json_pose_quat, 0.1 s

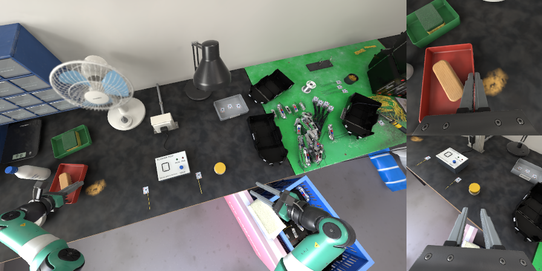R 273 -206 896, 43 51 -75, 77 -64 0, 30. L 299 564 797, 53 -3 -85, -4 -100 1, 2. Base. Head 0 69. Camera 256 0 1511, 36 0 -93, 0 -100 0
{"right": {"position": [0.273, -0.206, 0.896], "rotation": [0.152, -0.847, -0.394, -0.322], "gripper": 0.030}, "left": {"position": [0.299, 0.564, 0.797], "rotation": [0.008, 0.961, -0.018, 0.275], "gripper": 0.002}, "base": [0.000, 0.000, 0.000], "head": [-0.001, 1.200]}

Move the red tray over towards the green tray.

{"left": {"position": [0.316, 0.587, 0.791], "rotation": [-0.016, 0.960, 0.047, 0.275]}}
